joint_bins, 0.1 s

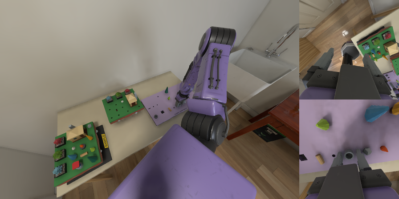R joints 143 48 -43 109 -5 -16 -31, 256 -562 32, -1 0 -100, -28 -96 0, 44. L joints 153 85 46 117 54 132 -167, 400 389 342, 0 0 -100, 50 -87 0, 94. Torso joints 831. Base. Head -45 53. Camera 102 -53 719, 42 -43 -80, -71 -70 0

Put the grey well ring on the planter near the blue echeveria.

130 130 127 127 128 127 127 12 128 128 128 128 128 128 128 255 128 128 128 128 128 128
